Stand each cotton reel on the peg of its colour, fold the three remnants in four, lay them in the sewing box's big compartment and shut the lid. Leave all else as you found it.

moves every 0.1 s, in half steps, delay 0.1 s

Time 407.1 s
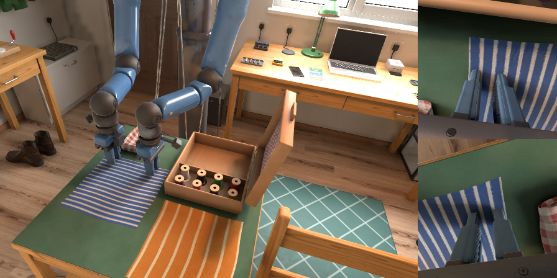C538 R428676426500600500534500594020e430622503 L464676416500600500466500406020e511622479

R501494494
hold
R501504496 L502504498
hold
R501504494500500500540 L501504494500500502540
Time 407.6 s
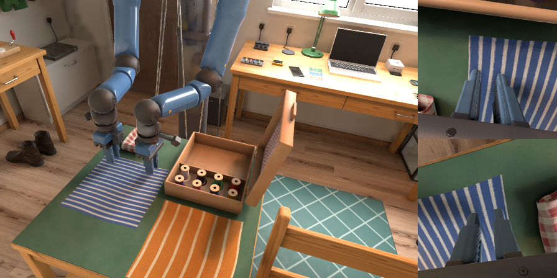C538 R428673426500600500534500594020e430621502 L464673416501600501466501406020e511621478

R498498482500498500500 L496498481500498502500
R494490465500494500500 L490490466500496500500
R493484447500492502500 L484482452500494500500
R490482434500492502500 L482480439500492500500
R487486430500492500500 L480486433500494502500
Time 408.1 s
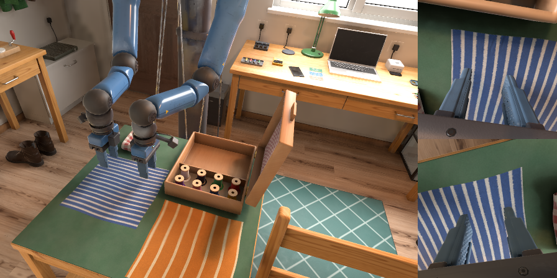C538 R427670418500600500530500595051e429618496 L461670408500600500470500405048e508618473

R485494430 L482494433500496502500
R487502440500498500500 L485502444
R490508454 L489506458
R495508475 L495506475
R499504490
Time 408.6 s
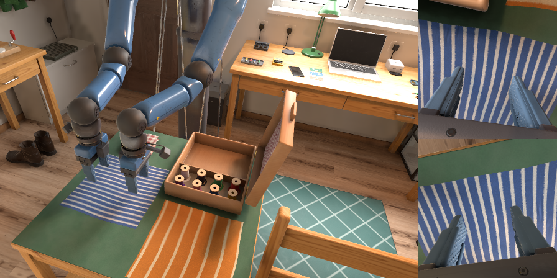C538 R423668403500600500527500596060e428607480 L457668394499600501472500404060e502607459

R501504494
L500504498
R501508494 L501506496
R503516494 L501516496
R503524492 L501524494500498498500
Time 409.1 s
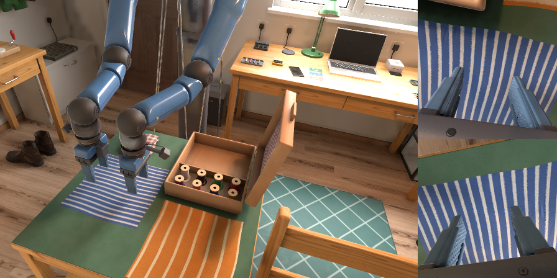C538 R423669403500600500527500596060e428606479 L457669393499600500472500404060e501607459

R503528492 L501526494
R503528492 L501526494
R505528493 L503528494
R505526493 L503526494
R503520494 L501518494
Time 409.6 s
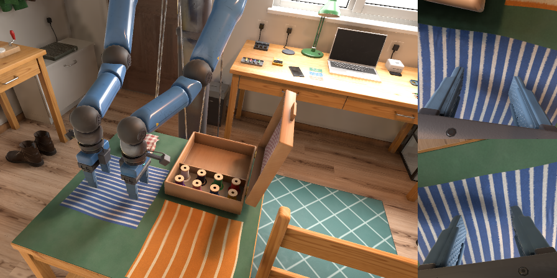C538 R424675403500600500527500596060e428605478 L457675393500600500473500404060e501605458

hold
hold
hold
R501506494 L501506496
R501510492 L501510496
L501512496
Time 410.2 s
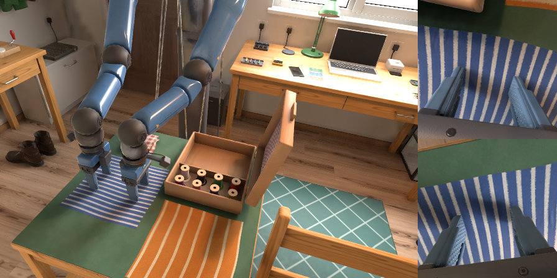C538 R424676403500600500527500596060e428605478 L457676393500600500473500404060e501605457

R501510494 L501512496
R501512494 L501512496
R501512494 L501514496
R501514492
hold
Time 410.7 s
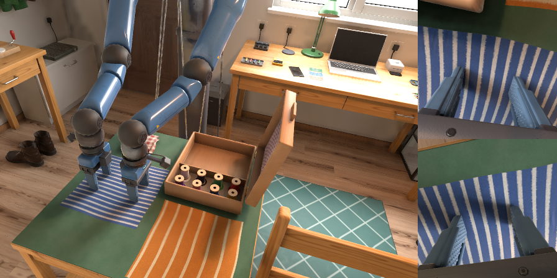C538 R424677403500600500527500596060e428605478 L457677393500600500473500404060e500605457

hold
R501514492500500500497 L501514496500500500497
hold
L501512496
hold
R501512494500500500497 L501514496
L501514494500500500497
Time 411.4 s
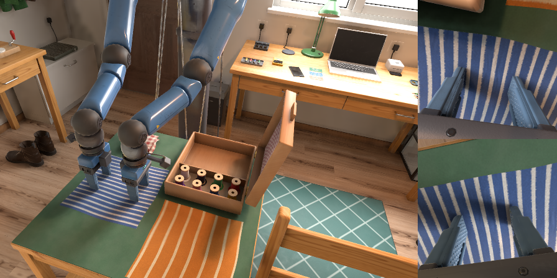C538 R424677403500600500527500596055e428604477 L457677393500600500473500404058e500605457

R501514492500500500497
L501512496500500500497
R499514492500500500497
L499514494500500500497
R499514492500500500497
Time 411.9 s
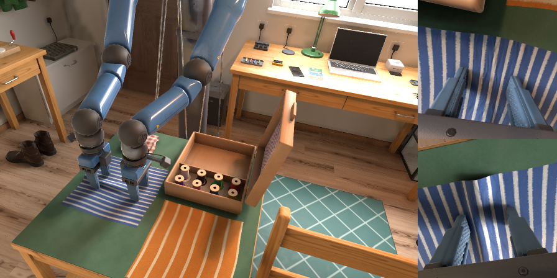C538 R424677403500600500527500596050e428605478 L457677393500600500473500404051e500605457

L501514494500500500497
R501514492500500500497 L501512494
L501512494500500500497
R499514492500500500497 L501514494
L501514496500500500497
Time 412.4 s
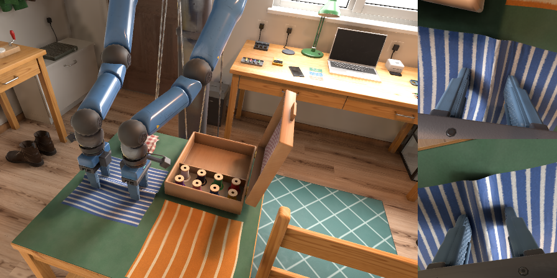C538 R424677403500600500527500596044e428605478 L457677393500600500473500404047e500605457

R501514492500500500497
L501514494500500500497
R499514492500500500497
L501512494500500500497
R501514492500500500497
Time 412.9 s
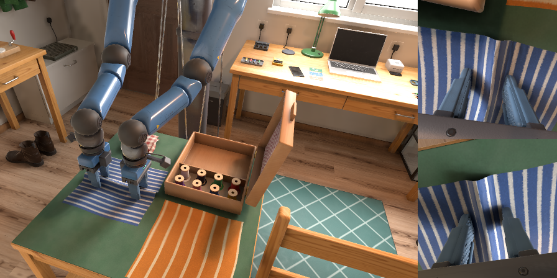C538 R424677403500600500527500596039e428605478 L457677393500600500473500404040e500605457

L501514494500500500497
R501514492500500500497
L501514494500500500497
R499514492500500500497
L501512494500500500497
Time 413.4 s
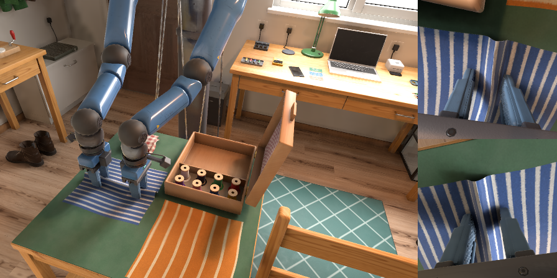C538 R424677403500600500527500596032e428605478 L457677393500600500473500404035e500605457

R499514492500500500497
L499514494500500500497
R501514492500500502497
L501514494500500500497
R501514492500500500497
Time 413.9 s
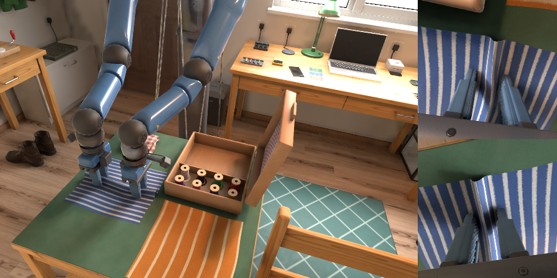C538 R424677403499600500527501596028e428605478 L457677393500600500473500404029e500605457

L501512494500500500497
R499516492500500500497
R499514492 L501514494500500500497
R499514492500500500497
L501514494500500500497
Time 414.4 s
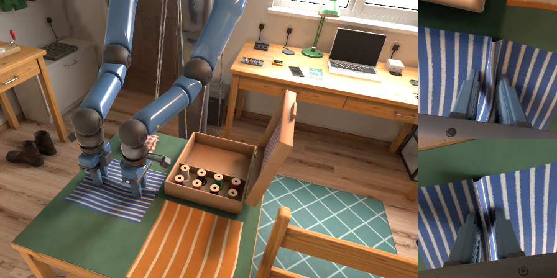C538 R424677403500600500527500596023e428605478 L457677393500600500473500404024e500605457

R499514490500500500497
L501514494500500500497
R501514492500500500497
L501514494500500498497
R499514492502500500497
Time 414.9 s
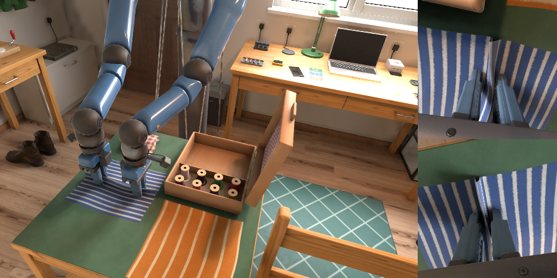C538 R424677403500600499527500596016e428605478 L457677393500600500473500404017e500605457

L501514494500500500497
R501516492500500500497
R501514492 L501514494500500500497
R501514492500500500497
L501514494500500500497
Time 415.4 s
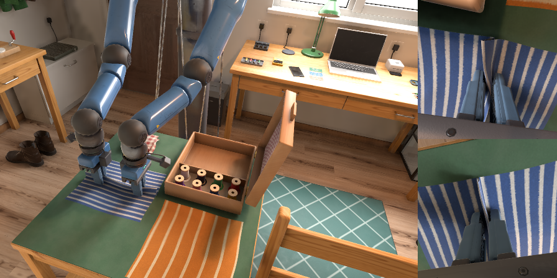C538 R424677403500600500527500596008e428605478 L457677393500600499473500404013e500605457

R501516492502500500497
L501514494500500500497
R501514494
L501516494502500500497
R501514494500500500497
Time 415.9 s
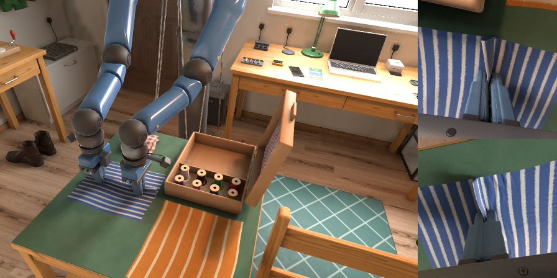C538 R424677403500600500527500596002e428604477 L457677393500600499473499404003e500605457

L501514496
R501516494
R501516494502500500506
hold
hold
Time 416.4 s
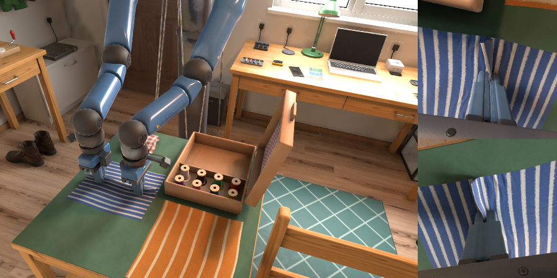C538 R424677403500600500527501596002e428605478 L457677393500600500473500404002e500604457

hold
hold
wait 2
R499508492500500500504 L501506496500500498497
R499498492 L501498496
R499484490502502500500 L499484492
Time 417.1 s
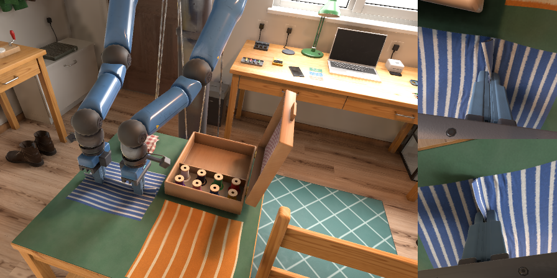C538 R424677402500600499527501596002e428605478 L457676393501600500473500404002e500605457

R499474490 L499474492500500500504
R499470490 L499470492
R499470490 L501470492
R499472490 L499472492
R500474488 L499474492502502500500
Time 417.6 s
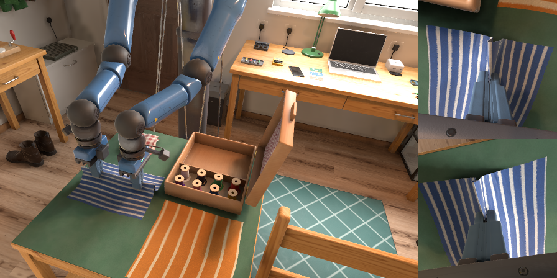C538 R423669401500600500528500596002e428605478 L457669392501600499473499404002e500605457

R500472488 L499472490
R499472490 L499472490
R499472490 L499470492
R499470490 L499470492
R499470490 L499472492
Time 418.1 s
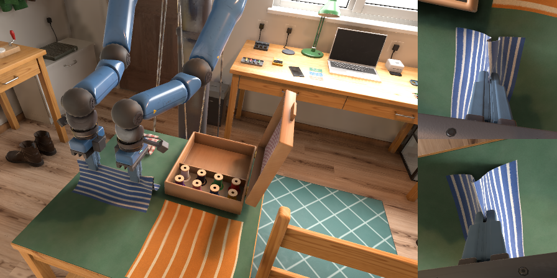C538 R423658400500600500528500596002e428604477 L456658390500600500472500404002e500604456

R499472490 L499472492
R499474490 L499472492
R499474490 L501474492
R499476490 L501478492
R499484490 L499484492
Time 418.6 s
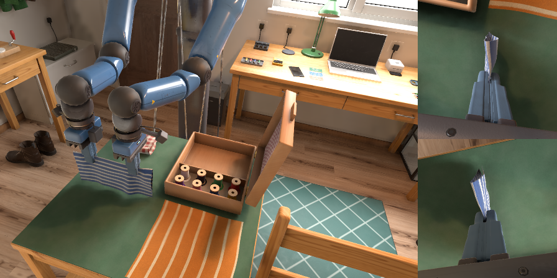C538 R422649399500600500528500596002e428602475 L456650389500600500472500404002e500602454

R501496492 L501494494
hold
L501504496
hold
hold
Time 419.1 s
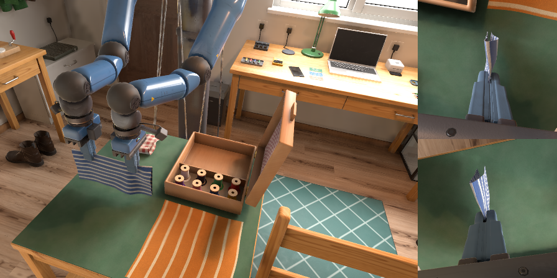C538 R422647398500600500528500596002e428601474 L456648389500600500472500404002e499601454

hold
hold
R501504494
hold
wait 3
R502504498502512498500 L502504500502488500500
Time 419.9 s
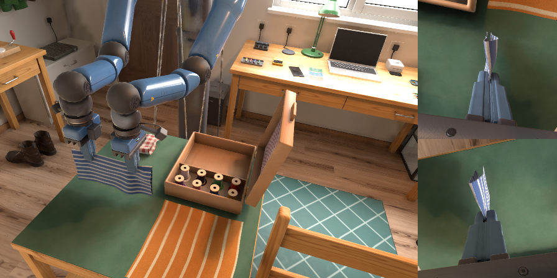C538 R422647398500600500528500596002e428601474 L456648389500600500472500404002e499601454

R506504501504524499500 L503504504504476501500
R508504503504526499500 L505504505504474501500
R510504503504526497500 L505502505504474501500
R510504501502526496500 L503502506504472501500
R508502501502528498500 L503504506504472501500
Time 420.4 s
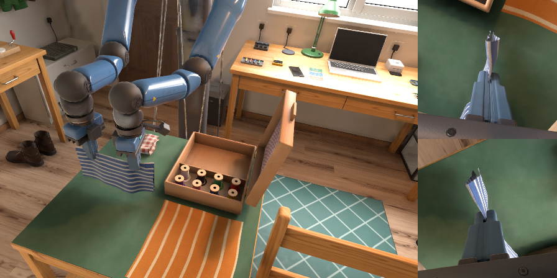C538 R424647400502600503547496588002e428601474 L457647391500600503494503400002e500602454

R508502503504528499500 L503504504506474501500
R508504503504526499500 L503502504506474501500
R508504501504526499500 L505502505504472499500
R510504501504526497500 L505504505504472501500
R514502502503526494500 L505504507506474503500
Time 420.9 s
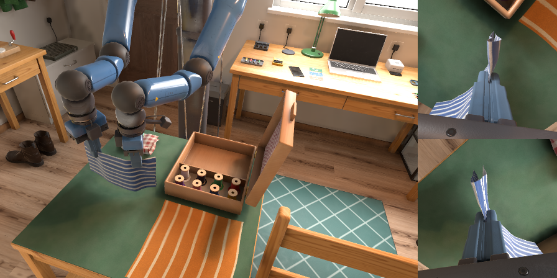C538 R426647402505600505569493573002e428602475 L458647393499600506521506402002e501603455

R516504504505528495500 L507504509508474503500
R518504504505528493500 L509504509508474503500
R520504505505526493500 L509504509507474505500
R520504505505526493500 L509504509507472505500
R518506504505526493500 L507504509508474503500
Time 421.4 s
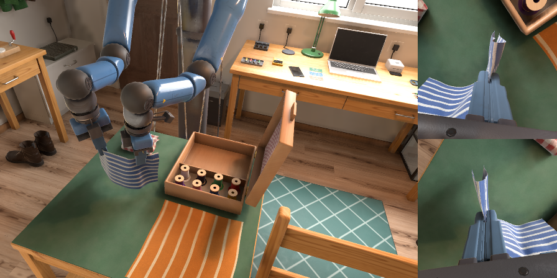C538 R430647405513599506584486552002e428603476 L460647397492599511544514411002e504605456

R518504504503526492500 L507504507508474503500
R518504504503528492500 L507504507507472505500
R520504505505528493500 L509504509507474505500
R520504505505526493500 L509504509508474503500
R522504503503524492500 L507504509507474505500
